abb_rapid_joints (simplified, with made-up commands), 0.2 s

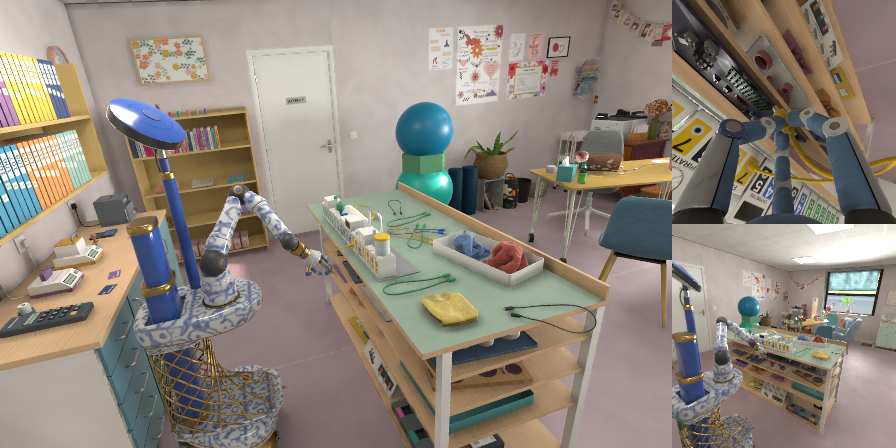R joints -62 46 -70 133 -57 -42 -35, 555 44 843, 67 9 -74, -38 89 -24, 8, tips 0 -8 143, 13 5 145, -13 5 145. Torso joints 444. Base. Camera 271 -1452 1660, 21 91 -36, 96 -25 -8
MoveAbsJ [-61.9,45.8,-69.8,133.1,-57.0,-42.3,-34.7], v10, fine, tool0;
g_MoveTo 8.0;
Set_thumb [0.0,-8.0,142.6];
Set_index [12.9,4.6,144.8];
Set_middle [-13.5,4.9,144.6];
Set_torso [444.2];
Set_base [0.0,0.0,0.0];

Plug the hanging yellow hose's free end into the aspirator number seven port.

MoveAbsJ [-62.7,44.1,-79.5,133.3,-60.5,-49.2,-49.0], v300, fine, tool0;
g_MoveTo 13.8;
Set_thumb [0.0,6.0,133.7];
Set_index [-19.1,-6.4,120.8];
Set_middle [18.4,-6.3,120.6];
Set_base [-0.1,0.0,0.0];
